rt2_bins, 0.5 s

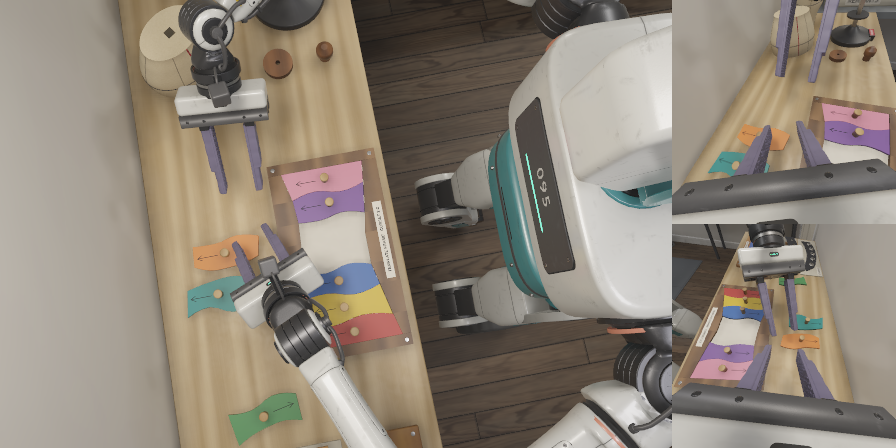R 538 -122 124, 3 68 -73, 100 -5 0, 46. L 536 -30 73, 28 -64 -72, -91 -41 0, 46. Base. Camera 409 109 1039, -2 -15 -99, -99 15 -1

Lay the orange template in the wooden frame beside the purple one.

0 128 128 128 128 128 128 163 165 142 122 128 128 128 164 128 128 128
